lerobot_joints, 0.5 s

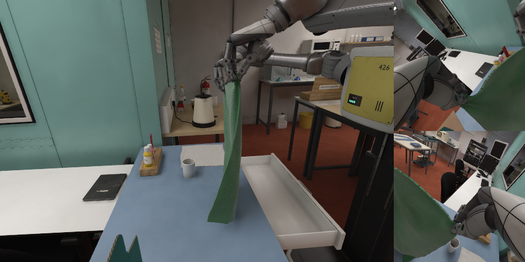R joints 79 65 -59 126 61 -73 81, 638 -124 1248, 10 23 -97, 99 9 12, 0, tips 17 44 135, 25 56 136, 5 53 136, -11 51 132. L joints 94 66 -68 120 68 -67 59, 657 116 1318, 20 -4 -98, -90 40 -20, 0, tips 17 -42 135, 25 -54 136, 6 -54 137, -11 -51 132. Torso joints 801. Base. Camera 806 680 1381, -6 -93 -36, -100 8 -4
{"right_j1.pos": 78.7, "right_j2.pos": 65.0, "right_j3.pos": -58.6, "right_j4.pos": 126.5, "right_j5.pos": 61.0, "right_j6.pos": -73.0, "right_j7.pos": 81.3, "right_grip.pos": 0, "right_thumb_x.pos": 17.3, "right_thumb_y.pos": 43.6, "right_thumb_z.pos": 135.3, "right_index_x.pos": 24.6, "right_index_y.pos": 55.6, "right_index_z.pos": 136.1, "right_middle_x.pos": 5.5, "right_middle_y.pos": 53.0, "right_middle_z.pos": 136.1, "right_ring_x.pos": -11.0, "right_ring_y.pos": 51.1, "right_ring_z.pos": 131.5, "left_j1.pos": 94.5, "left_j2.pos": 66.0, "left_j3.pos": -67.7, "left_j4.pos": 120.4, "left_j5.pos": 68.5, "left_j6.pos": -67.0, "left_j7.pos": 59.1, "left_grip.pos": 0, "left_thumb_x.pos": 17.1, "left_thumb_y.pos": -42.5, "left_thumb_z.pos": 135.0, "left_index_x.pos": 24.9, "left_index_y.pos": -53.9, "left_index_z.pos": 135.6, "left_middle_x.pos": 6.1, "left_middle_y.pos": -54.0, "left_middle_z.pos": 136.6, "left_ring_x.pos": -11.0, "left_ring_y.pos": -51.5, "left_ring_z.pos": 131.8, "t1.pos": 800.8, "forward.pos": 0.0, "left.pos": 0.0, "turn_left.pos": 0.0}

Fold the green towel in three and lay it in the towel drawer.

{"right_j1.pos": 88.0, "right_j2.pos": 63.1, "right_j3.pos": -61.9, "right_j4.pos": 127.7, "right_j5.pos": 56.3, "right_j6.pos": -89.3, "right_j7.pos": 84.8, "right_grip.pos": 0, "right_thumb_x.pos": 22.3, "right_thumb_y.pos": 80.7, "right_thumb_z.pos": 117.3, "right_index_x.pos": 20.0, "right_index_y.pos": 33.7, "right_index_z.pos": 125.8, "right_middle_x.pos": 5.7, "right_middle_y.pos": 41.8, "right_middle_z.pos": 129.2, "right_ring_x.pos": -11.0, "right_ring_y.pos": 51.1, "right_ring_z.pos": 131.5, "left_j1.pos": 95.8, "left_j2.pos": 63.3, "left_j3.pos": -71.2, "left_j4.pos": 125.5, "left_j5.pos": 57.7, "left_j6.pos": -81.2, "left_j7.pos": 83.9, "left_grip.pos": 0, "left_thumb_x.pos": 22.1, "left_thumb_y.pos": -78.5, "left_thumb_z.pos": 117.0, "left_index_x.pos": 19.8, "left_index_y.pos": -33.7, "left_index_z.pos": 125.5, "left_middle_x.pos": 5.4, "left_middle_y.pos": -40.8, "left_middle_z.pos": 129.1, "left_ring_x.pos": -11.0, "left_ring_y.pos": -52.3, "left_ring_z.pos": 131.7, "t1.pos": 800.7, "forward.pos": -0.1, "left.pos": 0.1, "turn_left.pos": 0.0}
